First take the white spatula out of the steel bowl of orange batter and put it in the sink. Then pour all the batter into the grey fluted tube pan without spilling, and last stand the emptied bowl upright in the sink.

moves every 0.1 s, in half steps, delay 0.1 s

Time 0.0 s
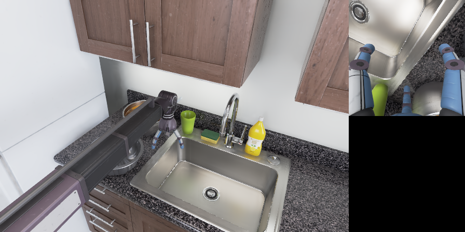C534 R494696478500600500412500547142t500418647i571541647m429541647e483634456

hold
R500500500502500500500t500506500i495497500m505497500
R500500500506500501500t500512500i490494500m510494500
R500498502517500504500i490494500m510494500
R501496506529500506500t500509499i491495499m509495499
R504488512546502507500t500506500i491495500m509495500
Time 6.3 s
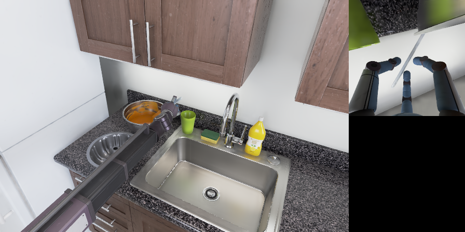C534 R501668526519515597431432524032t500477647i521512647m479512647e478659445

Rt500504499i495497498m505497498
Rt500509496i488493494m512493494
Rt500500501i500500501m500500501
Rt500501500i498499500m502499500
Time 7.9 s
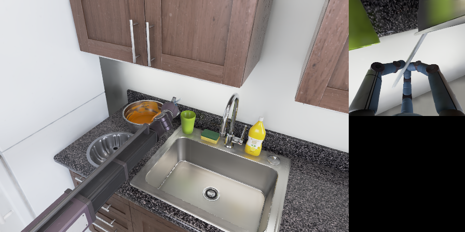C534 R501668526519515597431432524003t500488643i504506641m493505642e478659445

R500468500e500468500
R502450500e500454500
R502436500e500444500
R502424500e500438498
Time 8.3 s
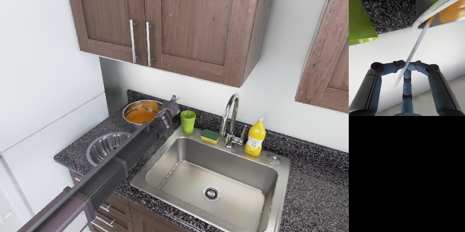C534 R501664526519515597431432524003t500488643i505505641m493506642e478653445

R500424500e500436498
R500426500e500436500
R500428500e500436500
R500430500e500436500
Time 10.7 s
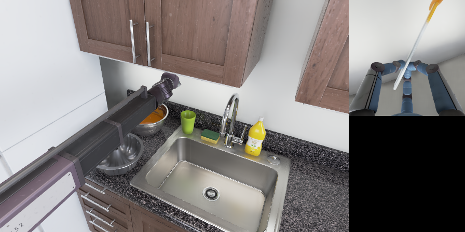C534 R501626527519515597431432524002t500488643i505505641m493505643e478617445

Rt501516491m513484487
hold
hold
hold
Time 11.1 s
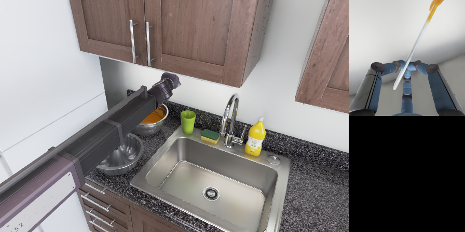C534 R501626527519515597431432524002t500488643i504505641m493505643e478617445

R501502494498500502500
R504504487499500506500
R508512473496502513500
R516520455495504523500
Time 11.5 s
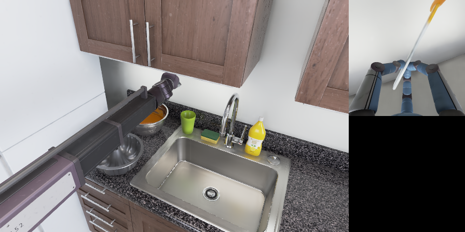C534 R502627526519516597432431525002t500488643i504505641m493505643e478617444

R522530432491508534500
R532540412488512542500
R537550397483516551500
R544558388480518556500
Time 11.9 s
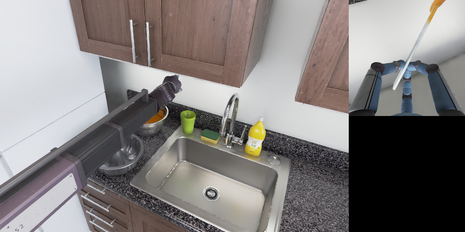C534 R504631518519522596443423529002t500487644i504505641m493505643e480617437

R546564384478522558500
R550566384476524558500
R550568386474526556500
R550568387474528554500
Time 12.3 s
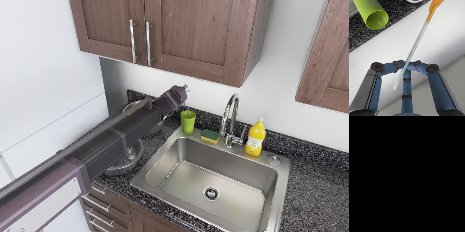C534 R512641498520540590474414544002t500487644i504505641m493505643e487617421

R548568390471530553500
R548568390471532553500t501517491m513483487
R548568390471534551500
R547566392471534551500
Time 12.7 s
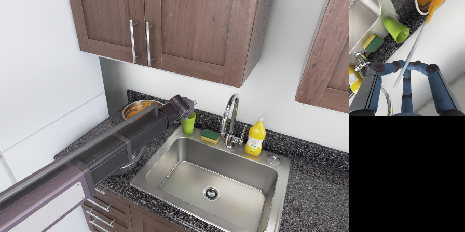C534 R520652481519558579506418558002t500487644i504504641m493504643e493617411

R545566392469536549500
R541562395469536547500t501518490
R539558395466536545500
R535554398466536543500
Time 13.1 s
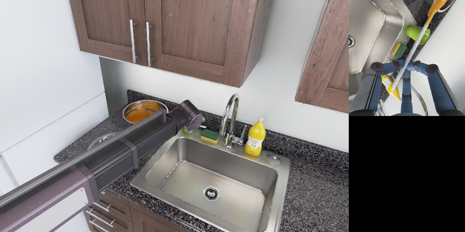C534 R526661466517572568533431565002t500487644i504504641m493504643e499617406

R534552398464536544500
R530548399462536544500
R526542399462536544500t501518490m513485488
R522536402462536542500t500517490m518491486
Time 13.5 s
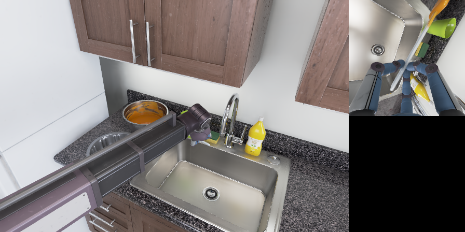C534 R531671448508587548561457566002t500487644i503504641m492503643e510617400

R519530408461534540500
R516524415463532538500
R512518428468526533500
R507512440474520526500
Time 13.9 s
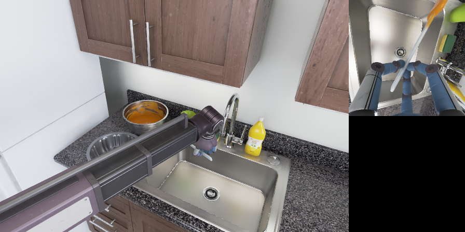C534 R534675435498595532577481561002t500487644i503505641m493504643e516617399

R504506459481514519500
R502502473488510512500
R502500488493504507500
R501500494
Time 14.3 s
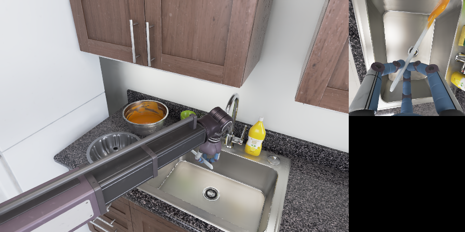C534 R534677427489597521584498554002t500487644i503505641m493504643e522617398

R500500498
hold
hold
hold
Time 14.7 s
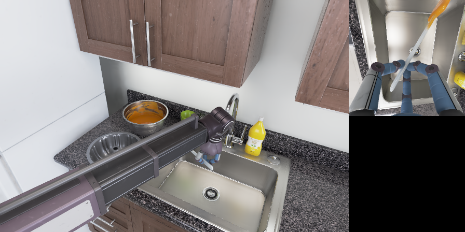C534 R535677426488597519584500554002t500487644i503505641m493504643e523617398

hold
hold
hold
hold
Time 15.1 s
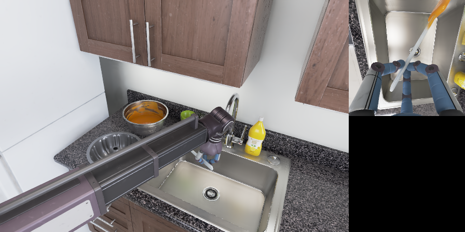C534 R534677426488597519584500554002t500487644i503505641m493504643e523617398

hold
hold
R500504500
R500512500e500514500
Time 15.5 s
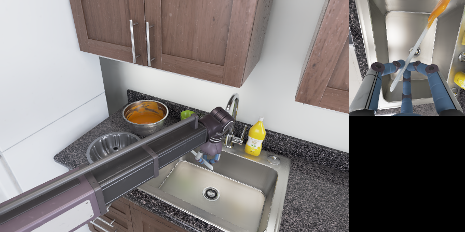C534 R534677426488597519584500554002t500487644i503505641m493504643e523617398

R500524500e500524500
R500536500e500536500
R500548500e500548500
R500558500e498556500
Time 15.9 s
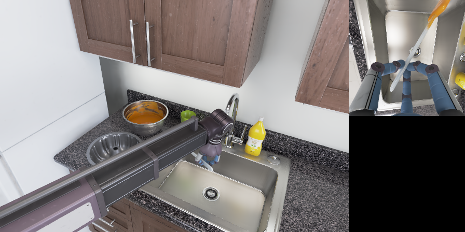C534 R534680426488597519584500554002t500487644i503505641m493504643e523621398

R500568500e498560502
R500576500e497564505
R500576500e499564504
R500576500e498564502
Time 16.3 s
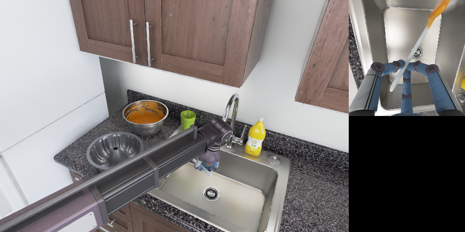C534 R534688426488597519584500554002t500487644i503505641m493504643e523628398

R500574500e500564500
R500576500e500564500
R500576500e500564500
R500576500e500564500
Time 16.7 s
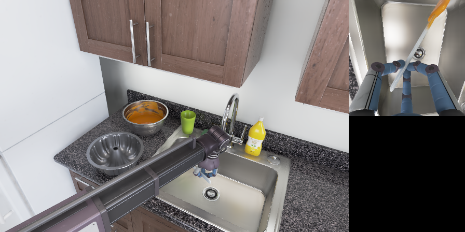C534 R534700426488598519584500554002t500487644i503505641m493504643e523641399

R500576500e500564500
R500576500e500564500
R500576500e500564500
R500576500e500564500
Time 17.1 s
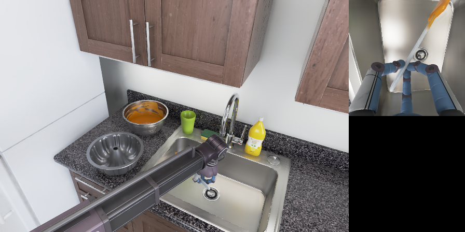C534 R534710426488598518584500554002t500487644i503505641m493504643e523651399

R500576500e500564500
R500576500e500564500
R500576500e500564500
R500576500e500564500
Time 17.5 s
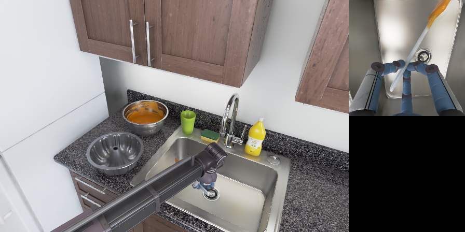C534 R534719426488598518584500554002t500487644i503505641m493504643e523658399

R500574500e500564500
R500574500e500564500
R500574500e500564500
R500574500e500564500
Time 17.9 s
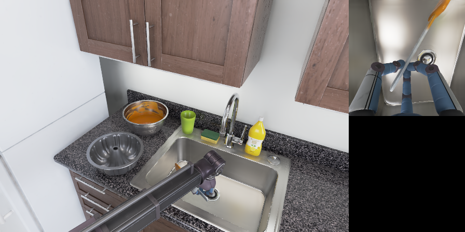C534 R534730426488598519584500554002t500487644i503505641m493504643e523671399

R500576500e500564500
R500576500e500564500
R500572500e500564500
R500566500e502564498
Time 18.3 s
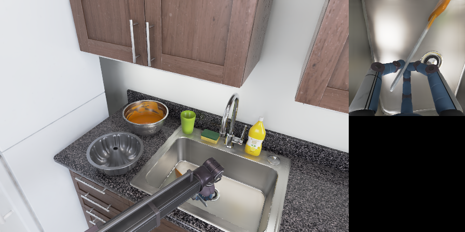C534 R534740426488598519584500554002t500487644i503505641m493504643e523681399

R500556500e503558495
R500542500e501544496
R500526500t500516491e500528498
hold
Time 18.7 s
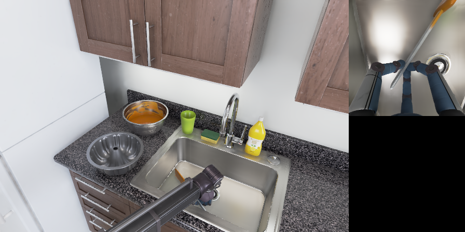C534 R534748426487597520584500554002t500487644i503505641m493505643e523689398

hold
R500502500
hold
hold
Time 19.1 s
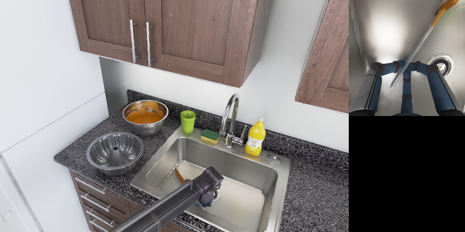C534 R534749426487597520584500554002t500488644i503505641m493505643e523689398

hold
Rt500509495i493494494m510494493
Rt500501500i499499500m501499500
Rt500499500i501500500m499500500
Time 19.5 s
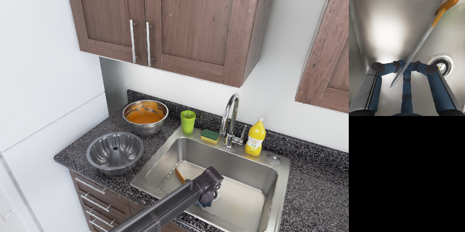C534 R534749426487597520584500554003t500487644i503505641m492505643e523689398

Rt500498500i501501500m499501500
Rt500498499i502501499m499501499
Ri502501500m498501500
Rt500492501i510504502m492504501
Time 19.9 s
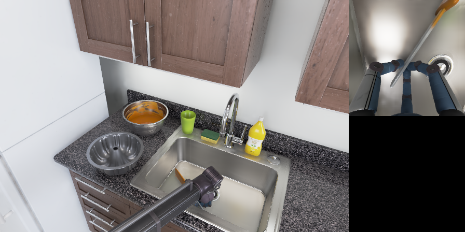C534 R534749426487597520584500554008t500484644i505507641m490506643e523689398

Rt500491502i512505504m491505503
Rt500493502i512505504m491505502
Ri509503503m494503502
Rt500499501m496502501
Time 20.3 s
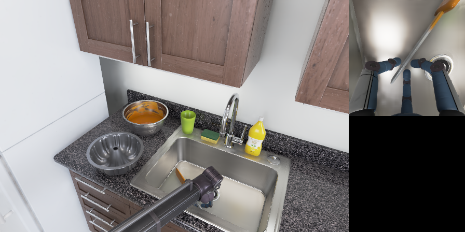C534 R534749426487597520584500554026t500476646i515511644m483510645e523689398

Ri504501501
hold
hold
hold
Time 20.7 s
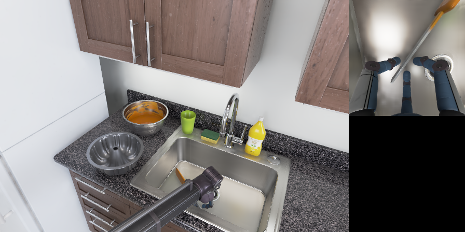C534 R534749426487597520584500554033t500475647i521513646m479512646e523689398

hold
R500496500
R500488500e500488500
R500476500e500476500
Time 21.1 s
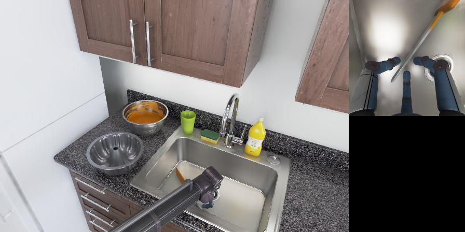C534 R534749426487597520584500554033t500475647i521513646m479512646e523689398

R500464500e500464500
R500452500e500454500
R500442500e500446498
R500432500e502440498
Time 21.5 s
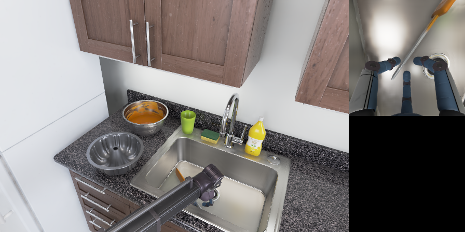C534 R534744426487597520584500554033t500475647i521513646m479512646e523683398

R500424500e501438496
R500424500e501436496
R500424500e502436498
R500422500e502436498
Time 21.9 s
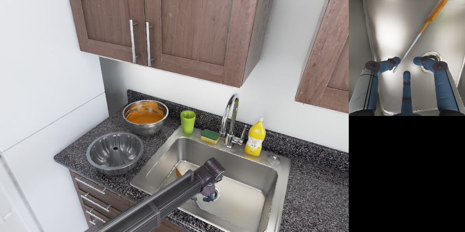C534 R534734426487597520584500554033t500475647i521513646m479512646e523673398

R500424500e500436498
R500424500e500436500
R500424500e500436500
R500424500e500436500
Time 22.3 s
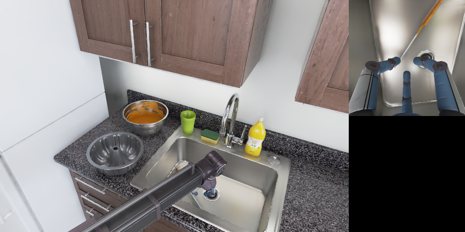C534 R534725426487597521584500554033t500475647i521513646m479512646e523665398

R500424500e500436500
R500424500e500436500
R500424500e500436500
R500424500e500436500
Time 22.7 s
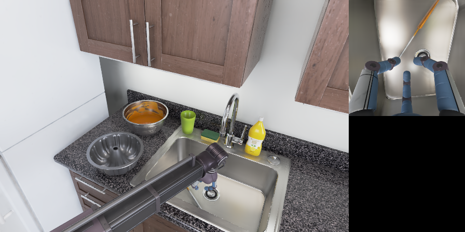C534 R534714426487597521584500554033t500475647i521513646m479512646e523653398

R500426500e500436500
R500422500e500436500
R500424500e500436500
R500424500e500436500
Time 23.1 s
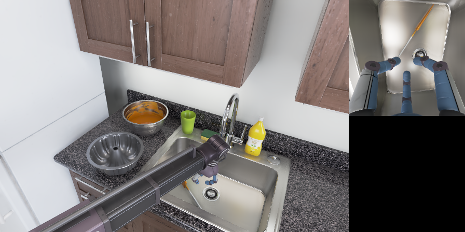C534 R534705426487597521584500554033t500475647i521513646m479512646e523645398

R500424500e500436500
R500424500e500436500
R500424500e500436500
R500424500e500436500
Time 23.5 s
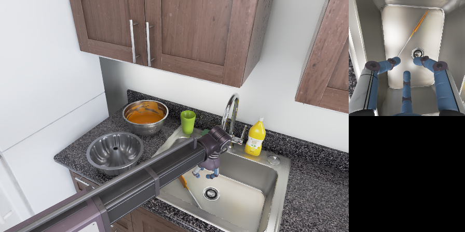C534 R534695426487597521584500554033t500475647i521513646m479512646e523635398

R500424500e500436500
R500426500e500436500
R500432500e498436502
R500442500e497440505
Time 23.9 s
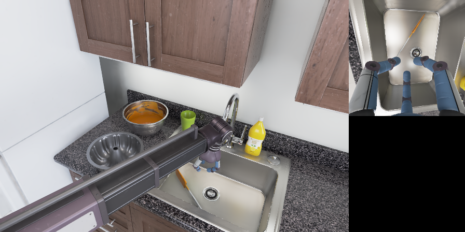C534 R534684426487597521584500554033t500475647i521513646m479512646e523623398

R500454500e497454505
R500470500e498470502
hold
hold
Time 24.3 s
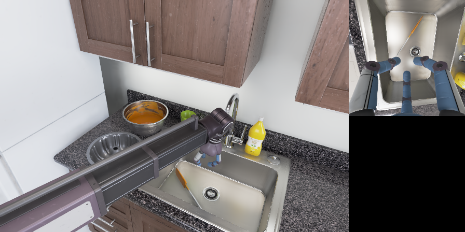C534 R534677426487597520584500554033t500475647i521513646m479512646e523617398

hold
hold
R495500505t500495500i504502500m496503500
R485502510498502498500t500490500i509505500m491505500
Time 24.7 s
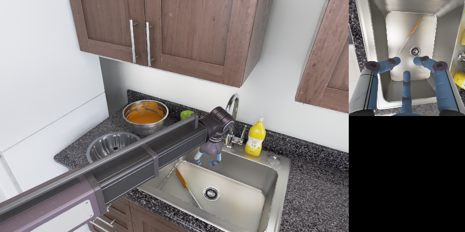C534 R534676426487597520584500554033t500475647i521513646m479512646e523616398

R465502525495502497500t500485500i513507500m487508500
R441504539493504495500t500485500i514508500m486508500
R418504559491504491500
R397506572488504490500m494503500
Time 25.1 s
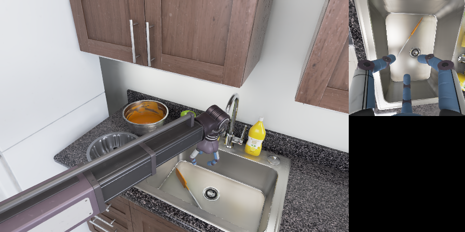C534 R529677430489598518585500553064t500459647i534520646m466520646e515616404

R387506581488504488500
R382504588490504487500
R382504592492504485500
R383502596492504485500
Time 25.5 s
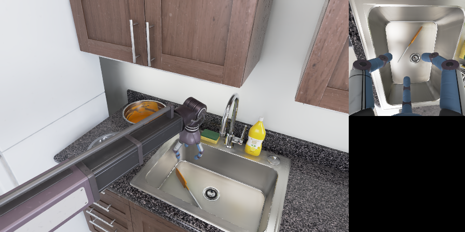C534 R515677440495599512586498551071t500456647i538522646m462522646e501616414

R383500598494504485500
R385500600496504484500
R388498601498504484500
R388498603498504484500
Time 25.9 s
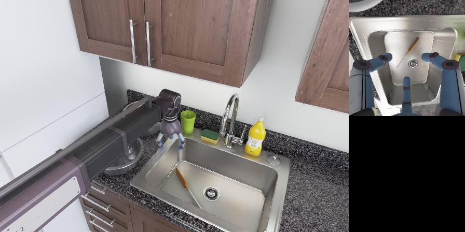C534 R497678455504600508587493549072t500456647i538522646m462522646e482616428

R390496605500504484500
R390496607500504484500
R392496607502504484500
R395494608504504483500
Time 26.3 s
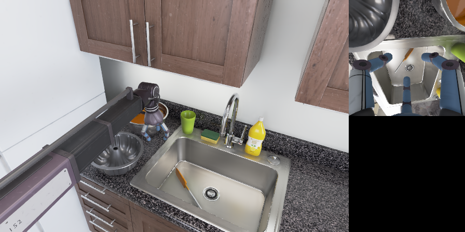C534 R480677471513599507587486547072t500456647i538522646m462522646e463616443

R395494608506504485500
R397492610506504485500
R397492610506504485500
R399490612508506485500
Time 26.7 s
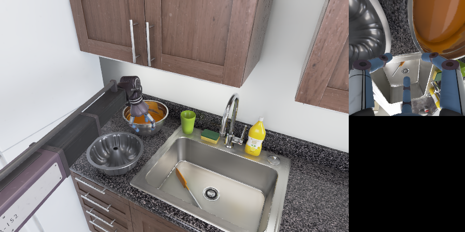C534 R464676487521597509586477545072t500456647i538522646m462522646e445616458

R399490612510506486500
R401490610510506486500
R409490598508504489500
R423492584508504489500
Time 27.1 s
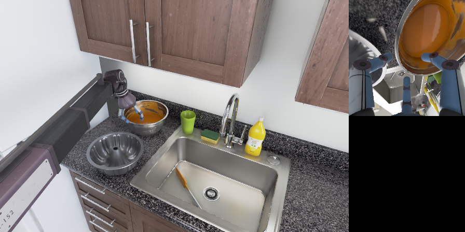C534 R449675504529595512586469541072t500456647i538522646m462522646e428616472

R443494563
R464494542505502495500
R481496523
hold
